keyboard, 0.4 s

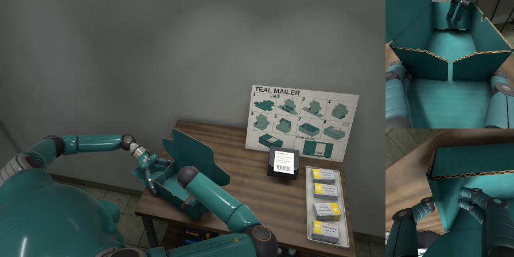R -8 945 674, 19 94 29, -77 -4 63, 30, tips 0 -24 145, 12 24 146, -12 22 146. L -163 970 805, 72 42 -55, -62 3 -78, 126, tips 0 77 144, 12 -74 146, -12 -73 147. Base. Camera 1791, -4 65 76, 100 6 0

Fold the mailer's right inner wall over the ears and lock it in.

R> d2 f8 s3 i1 e1 l5 x23 thumb 0 7 -1 index 0 -5 -1 middle 0 -5 -1 L> x7
